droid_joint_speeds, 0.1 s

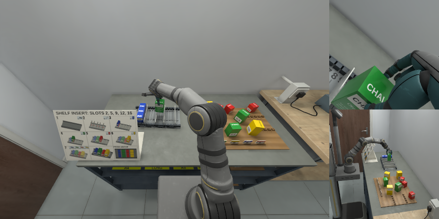R joints -6 37 27 76 -51 49 62, 600 192 163, -1 -1 -100, 98 -18 0, 28, tips 13 12 104, 13 67 105, 5 38 52. Torso joints 558. Base. Head 0 46. Camera 21 159 682, 70 0 -72, 0 -100 0

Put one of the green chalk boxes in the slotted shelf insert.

[-0.38, 0.74, 0.04, -1.15, 0.00, 0.25, -0.46, 0.85, 0.000, 0.000, 0.000, 0.000, 0.000, 0.000, 0.000, 0.000, 0.000, 0.000, 0.000, 0.000, 0.00, 0.00, 0.00]
